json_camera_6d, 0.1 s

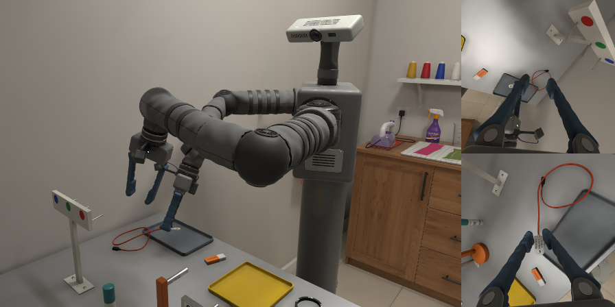R -194 218 1080, -36 93 -5, -4 4 100, 20. L -240 107 945, -29 87 40, -92 -38 14, 40. Camera 593, 1 -96 -27
{"right": {"position": [-0.194, 0.218, 1.080], "rotation": [-0.932, -0.363, -0.022, -0.038, 0.038, 0.999], "gripper": 0.020}, "left": {"position": [-0.240, 0.107, 0.945], "rotation": [-0.272, 0.330, -0.904, -0.916, -0.376, 0.138], "gripper": 0.040}}

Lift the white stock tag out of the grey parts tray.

{"right": {"position": [-0.201, 0.217, 1.066], "rotation": [-0.931, -0.324, 0.170, 0.134, 0.131, 0.982], "gripper": 0.000}, "left": {"position": [-0.239, 0.109, 0.946], "rotation": [-0.260, 0.337, -0.905, -0.916, -0.382, 0.121], "gripper": 0.040}}
